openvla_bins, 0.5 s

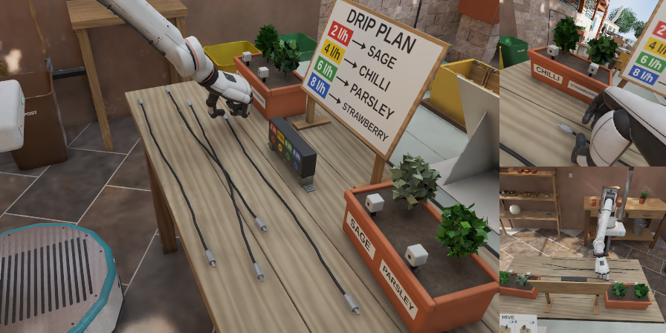R -65 -161 1316, -9 64 76, 93 -23 30, 11, tips 24 43 155, 25 90 157, 9 61 105, -14 57 94, -30 56 85. Base. Camera 683, 0 -81 -59

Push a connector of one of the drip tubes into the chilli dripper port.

118 139 158 128 131 131 21 128 128 128 128 128 128 128 128 128 128 128 128 128 128 128 128 128 128
